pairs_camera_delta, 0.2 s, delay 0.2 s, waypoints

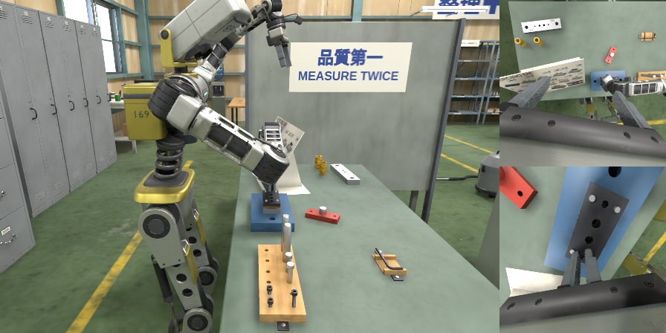R 76 77 1157, 0 95 30, -83 17 -53, 10. L 136 -386 1194, 28 94 21, -28 28 -92, 110. Base. Camera 509, 0 -95 -30

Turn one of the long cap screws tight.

R: position x=-1 y=-1 z=+0 rotation rx=+0.0 ry=-0.3 rz=-0.1 grip=+8 | L: position x=+1 y=+0 z=+0 rotation rx=-0.2 ry=-0.4 rz=-0.5 | base forward=+0 left=+0 turn_left=+0.0
